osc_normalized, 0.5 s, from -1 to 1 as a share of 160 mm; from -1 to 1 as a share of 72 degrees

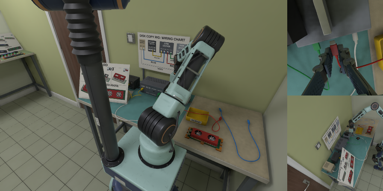R 556 113 930, 1 0 -100, 2 -100 0, 15. Base. Camera -300 -156 1527, 70 45 -56, 53 -85 -2

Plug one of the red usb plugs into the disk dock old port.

[0.000, -0.001, -0.109, 0.002, -0.002, -0.005, 0.88, 0.000, 0.000, 0.000]
